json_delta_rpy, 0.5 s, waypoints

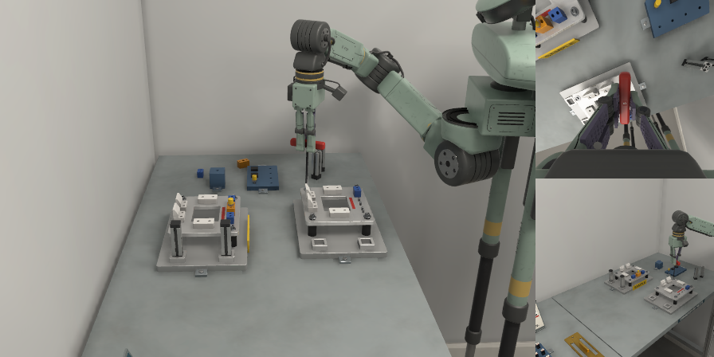R 595 23 175, 1 0 -100, -26 -97 0, 14. Base. Camera 527 1350 669, 11 -91 -40, -99 -12 -1

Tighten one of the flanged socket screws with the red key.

{"arm": {"position": {"x": -2.5, "y": 1.2, "z": -2.5}, "rotation": {"roll": 0.0, "pitch": 0.0, "yaw": -0.2}, "grip": 0.00}, "base": {"forward": 0.0, "left": 0.3, "turn_left": 0.0}}
